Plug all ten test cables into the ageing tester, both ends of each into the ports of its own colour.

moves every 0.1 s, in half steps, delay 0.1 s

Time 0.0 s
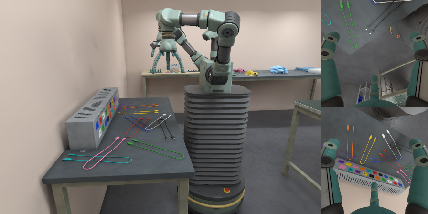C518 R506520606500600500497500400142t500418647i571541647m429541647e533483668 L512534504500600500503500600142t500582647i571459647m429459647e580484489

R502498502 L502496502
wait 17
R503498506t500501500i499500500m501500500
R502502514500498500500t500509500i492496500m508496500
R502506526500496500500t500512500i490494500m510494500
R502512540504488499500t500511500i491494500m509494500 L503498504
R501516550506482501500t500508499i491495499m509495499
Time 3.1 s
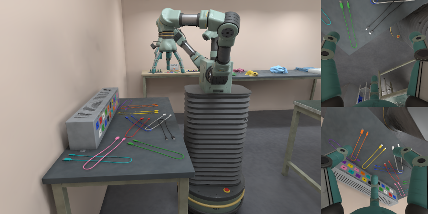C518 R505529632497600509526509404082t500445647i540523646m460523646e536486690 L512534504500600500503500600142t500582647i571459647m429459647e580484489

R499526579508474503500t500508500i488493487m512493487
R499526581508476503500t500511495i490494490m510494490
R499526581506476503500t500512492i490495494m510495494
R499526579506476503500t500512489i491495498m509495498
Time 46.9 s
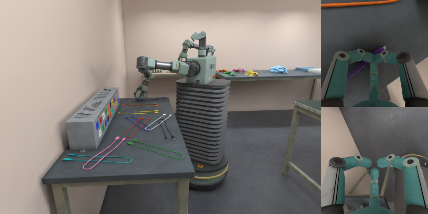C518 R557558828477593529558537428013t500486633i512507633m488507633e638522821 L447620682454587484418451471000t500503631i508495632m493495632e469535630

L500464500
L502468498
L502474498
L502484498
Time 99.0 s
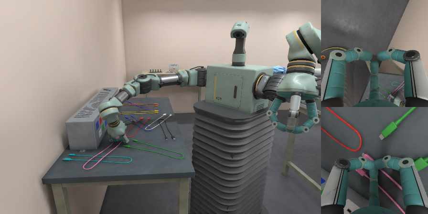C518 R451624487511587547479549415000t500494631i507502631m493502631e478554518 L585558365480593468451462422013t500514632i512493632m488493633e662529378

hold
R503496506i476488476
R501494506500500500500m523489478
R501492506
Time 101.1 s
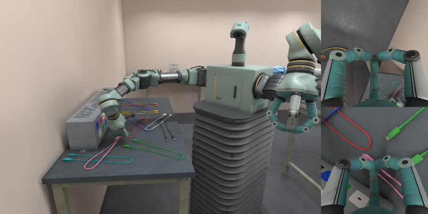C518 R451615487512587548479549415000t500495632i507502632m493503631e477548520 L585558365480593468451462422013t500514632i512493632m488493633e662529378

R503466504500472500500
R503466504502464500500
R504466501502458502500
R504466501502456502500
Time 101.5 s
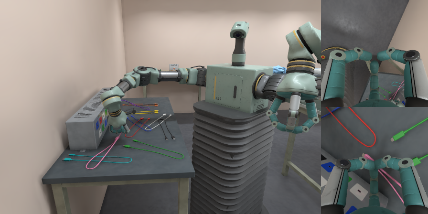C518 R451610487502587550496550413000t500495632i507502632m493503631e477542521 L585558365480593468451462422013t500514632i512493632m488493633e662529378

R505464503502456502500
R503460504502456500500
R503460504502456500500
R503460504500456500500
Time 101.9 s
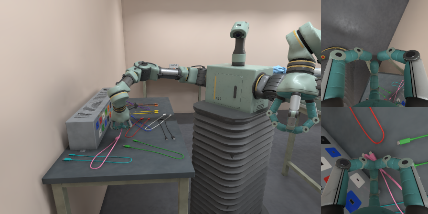C518 R451604487488586550519551416000t500495632i507502632m493503631e477536524 L585558365480593468451462422013t500514632i512493632m488493633e662529378

R503462504500456502500
R503464504500458502500
R503466504502458502500
R505468503502456502500
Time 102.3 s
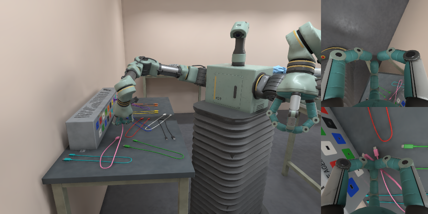C518 R451598487475586545539552424000t500495632i507502632m493503631e477530528 L585558365480593468451462422013t500514632i512493632m488493633e662529378

R505470503502456502500
R503472504500456502500
R503476506500458502500
R503478510500458502500
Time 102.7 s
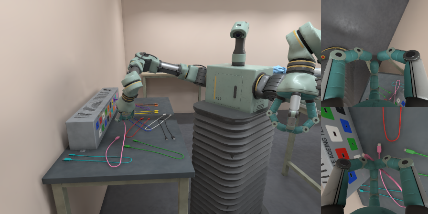C518 R451593487463585538557553437000t500495632i507502632m493502631e478525533 L585558365480593468451462422013t500514632i512493632m488493633e662529378

R502486528500466500500
R499492551500476500500
R497498581500482500500
R498500605500484500500
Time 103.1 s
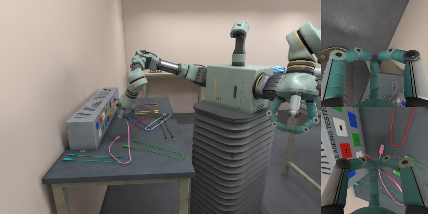C518 R451592492457585531566553447000t500495632i507502632m493502631e477523540 L585558365480593468451462422013t500514632i512493632m488493633e662529378

R499500623500482500500
R501502635502482500500
R499500637502480500500
R499502637502480500500
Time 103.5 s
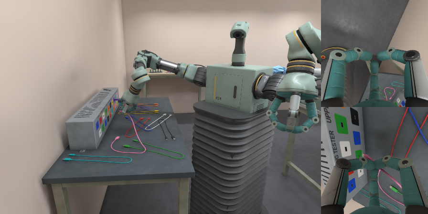C518 R450592515453584526572554456000t500495632i507502632m493502631e479524568 L585558365480593468451462422013t500514632i512493632m488493633e662529378

R499500637500480500500
R499502637500482502500
R499502637500482502500
R499502635502482500500e579594645
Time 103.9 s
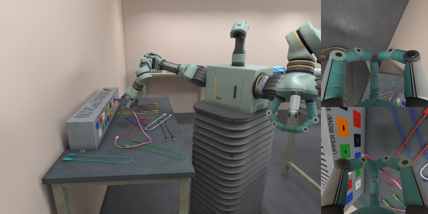C518 R450592539450584520576554465000t500495632i507502632m493502631e489532596 L585558365480593468451462422013t500514632i512493632m488493633e662529378

R501502635502480500500e589616635
R499502635502480500500e599626619
R499502637502480502500e609618602
R499502637502480502500e613600583
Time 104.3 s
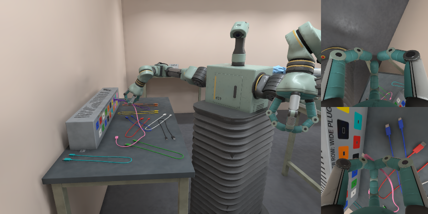C518 R449593561448584514580554474000t500495632i507502632m493502631e506553618 L585557365480593468451462422013t500514632i512493632m488493633e662529378

R501502639502482502500e617576573
R501500639502482502500e613556559
R499498637502482502500e610538551
R499502635502480502500e601526541
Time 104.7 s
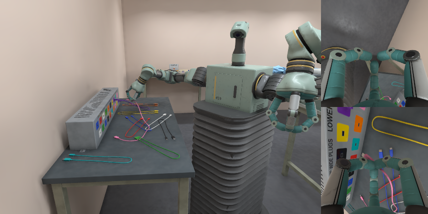C518 R449594582446584509582554482000t500495632i507502632m493502631e522563627 L585557365480593468451462422013t500514632i512493632m488493633e662529378

R492506634502480502500e591526532
R484516629500480502500e569528519
R465536610500480502500e535528505
R445560584500480502500e505528495
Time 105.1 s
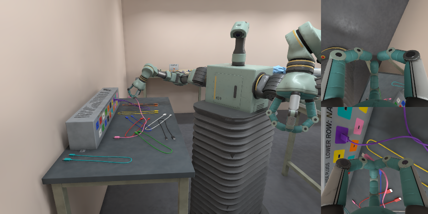C518 R447596604445583503583555493000t500495632i507502632m493502631e538568633 L585557365480593468451462422013t500514632i512493632m488493633e662529378

R430574548502480502500e476522487
R424574521502482502500
R430562502502488502500
R439546496500494502500
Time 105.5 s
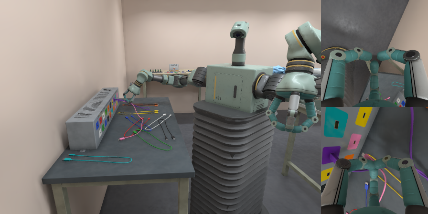C518 R435608613445583497583555502000t500495632i507503632m493502631e536572631 L584558366480593468451462422013t500514632i512493632m488493633e662529378

R451524497
R463510497
hold
R492498499
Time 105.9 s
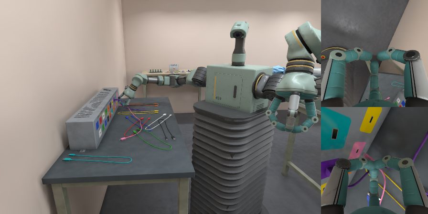C518 R427613612444583496583556504000t500495632i507502632m493502631e529571629 L585558365480593468451462422013t500514632i512493632m488493633e662529378

hold
hold
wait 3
R502496498
hold
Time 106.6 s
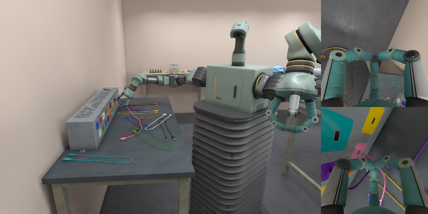C518 R426613612444583497583556504000t500495632i507503632m493502631e528571628 L585558365480593468451462422013t500514632i512493632m488493633e662529378

hold
hold
R500496498
R496496499
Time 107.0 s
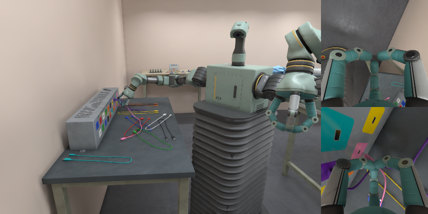C518 R426613612444583497583556504000t500495632i507503632m493502631e527571628 L585558365480593468451462422013t500514632i512493632m488493633e662529378

R494496499
R494496499
R494496497
R494496497
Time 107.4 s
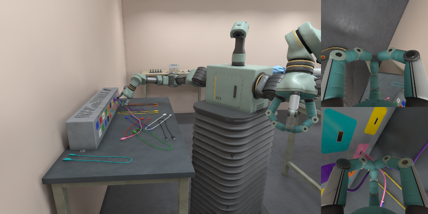C518 R425613611444583497583556504000t500495632i507503632m493502631e526570628 L585558365480593468451462422013t500514632i512493632m488493633e662529378

R494500497
R495502497
R497504494e493506495
R497504494
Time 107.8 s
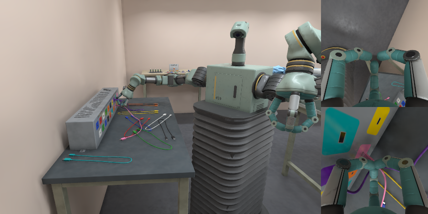C518 R423613611444583497583556504000t500495632i507503632m493502631e525569628 L585558365480593468451462422013t500514632i512493632m488493633e662529378

R497504496
R496500499
R494494501
R492492501
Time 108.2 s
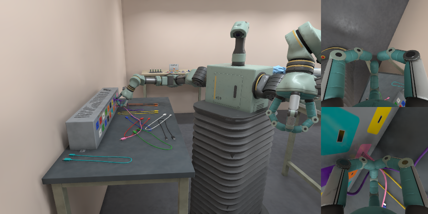C518 R423614610444583497583556504000t500495631i507503632m493502631e524570627 L585558365480593468451462422013t500514632i512493632m488493633e662529378

R490490501i475487475
R488488502
R486490500501498506500
R484492498499498510500
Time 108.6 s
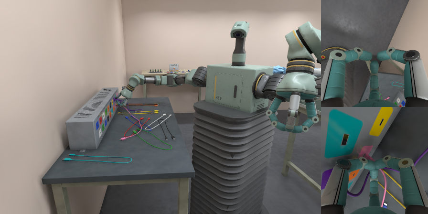C518 R422613611444583497583556504000t500495632i507503632m493503631e523569627 L585558365480593468451462422013t500514632i512493632m488493633e662529378

R482496499500500512500
R480494499500500514500
R476492499m524487476
R473492498499500508500
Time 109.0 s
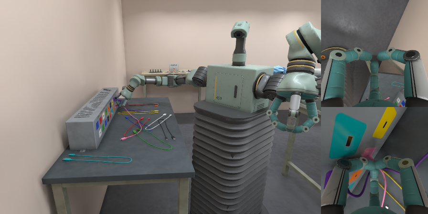C518 R420613611439579497579561503000t500496631i507504632m493504631e524571627 L585558365479593468451462422013t500514632i512493632m488493633e662529378

R476496499
R478498499501498504500t500516485
R484500500
R494500499
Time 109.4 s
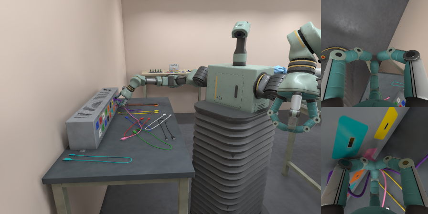C518 R420612611438578496578563503000t500497631i507505632m493505631e524571627 L585558365479593468451462422013t500514632i512493632m488493633e661529378

R500500500
R506500499
hold
R502498500
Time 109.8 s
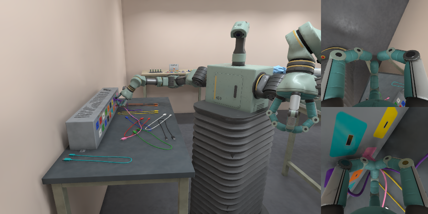C518 R421613610437578496578563504000t500496632i507504632m494504632e526572627 L585558365480593468451462422013t500514632i512493632m488493633e662529378

hold
hold
hold
R502498500
R506500501t500510490i481489483m517490484
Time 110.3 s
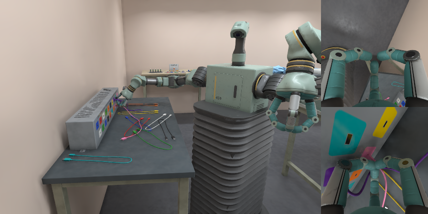C518 R421613610437578496578563504000t500496632i507504632m493504632e526572627 L585558365480593468451462422013t500514632i512493632m488493633e662529378

R510500501t500497497i496497494m504498495
R512500502t500488500i507504499m493504500
R516498502t500488501i509506500m491506501e510510503
R518494501t500491502i509507501m491507502e512512502
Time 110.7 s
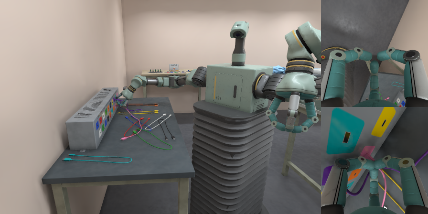C518 R422613610437578496578563504004t500489631i509504631m492504630e528573628 L584558365480593468451462422013t500514632i512493632m488493633e662529378

R518488500i504503502m495504502
R516478500m499501501
R518462501
R520442499
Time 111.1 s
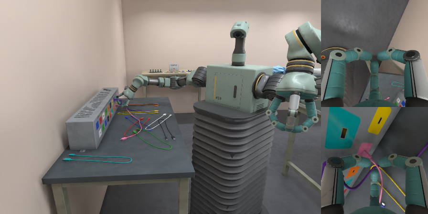C518 R425611611437578496578563504019t500483632i515509633m485509633e530574629 L585557366480593468451462422013t500514632i512493632m488493633e662529378

R529418488500498498500
R536402469500494498500e501472508
R542408436501488496500t500505498i494496496m506496496e495472505
R543430405501484494500t500503500i498499500m502498500e486476500
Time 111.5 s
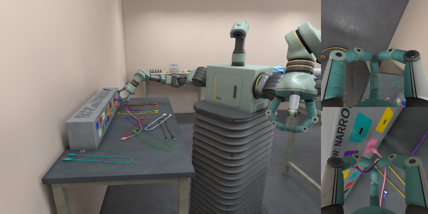C518 R429600609438578495578562505018t500483633i515508633m485509633e531570630 L585558366480593468451462422013t500514632i512493632m488493633e662529378

R540458381501482492500t500507496i491495494m508495494e473474494
R538478369501482492500t500499501i501501501m499501501e464476489
R536492366501482492500t500499501e455474484
R536496364501482492500i504502503m497502503e449470481
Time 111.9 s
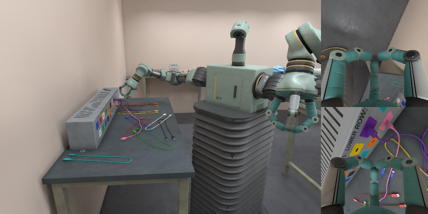C518 R436591591441580490579559513006t500488630i509505629m491505629e528566630 L585557365480593468451462422013t500514632i512493632m488493633e662529378

R536498364501482492500m498501502e444466477
R536496364501482494500e437458470
R536496364501482494500e432456463
R536496364501482494500e425450454
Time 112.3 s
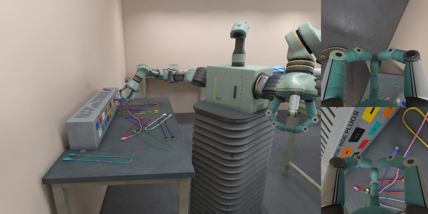C518 R442591564447583485580555523013t500486632i513507632m488507632e516559624 L585558365480593468451462422013t500514632i512493632m488493633e662529378

R534496366501482492500
R534496366501482492500
R536498366503482492500
R536496364503482494500
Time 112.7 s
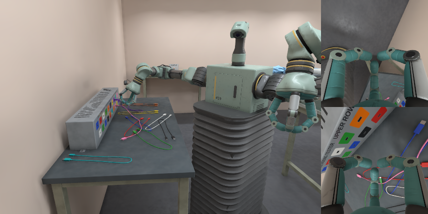C518 R448591540452586480579552532013t500486632i513507632m488507632e502549614 L585558365480593468451462422013t500514632i512493632m488493633e662529378

R536496364503482494500
R536498364501482494500e425436395
R536504366503482494500e430442389
R532514368503482494500
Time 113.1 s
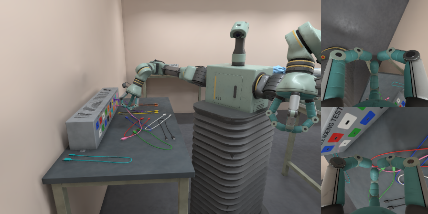C518 R454591517458588478578548541013t500486632i513507632m488507632e489538597 L585558365480593468451462422013t500514632i512493632m488493633e662529378

R530542383503482494500
R525570404501482494500
R518592439503482494500
R510596468503482495500
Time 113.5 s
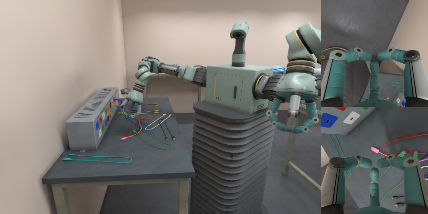C518 R458600497464590476575544550013t500486632i513507632m488507633e480537580 L585558365480593468451462422013t500514632i512493632m488493633e662529378

R503586490501486496500
R502568500502488498500
R500540502
hold
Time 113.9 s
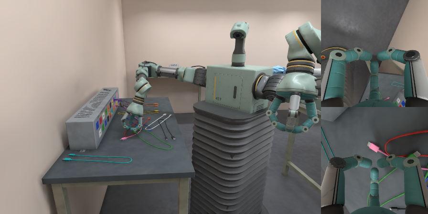C518 R459614494468591474571541557013t500486632i513507632m488507633e478543577 L585558365480593468451462422013t500514632i512493632m488493633e662529378

hold
R502498502
hold
R500494502500502498500
R500478502500508498500
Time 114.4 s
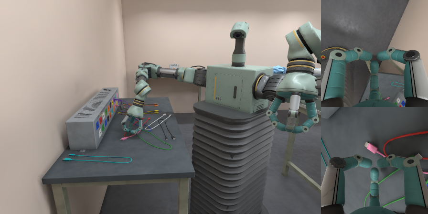C518 R459615494468591474571541558013t500486632i513507632m488507633e478543577 L585558365480593468451462422013t500514632i512493632m488493633e662529378

R500458500501518496500
R504438499505528493500e496456472
R507424495507538491500
R516416488507544489500
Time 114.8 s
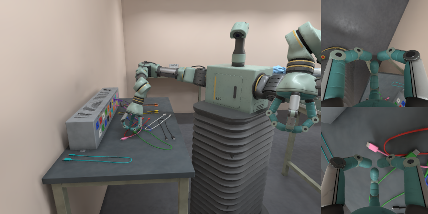C518 R459609494469593479578538550013t500486632i513507632m488507633e478538574 L585558365480593468451462422013t500514632i512493632m488493633e662529378

R529418480507546489500
R550434467504546487500
R565454457504546487500
R576482449502546488500
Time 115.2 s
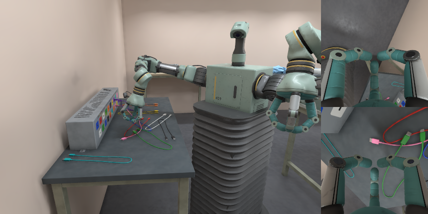C518 R463597491470595489590532531013t500486632i513507632m488507633e477531567 L585558365480593468451462422013t500514632i512493632m488493633e662529378

R579500447502546488500
R579514447502546488500
R579518447500546488500
R579520447500546486500
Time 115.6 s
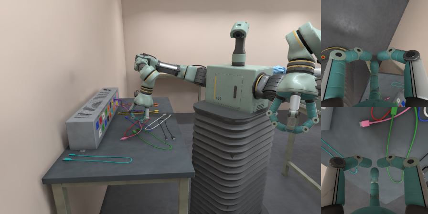C518 R476596482476597498597525506013t500486632i513507632m488507633e476528551 L585558365480593468451462422013t500514632i512493632m488493633e662529378

R579520447498546486500
R580520449498546486500
R580520449496546486500
R580520449494546489500
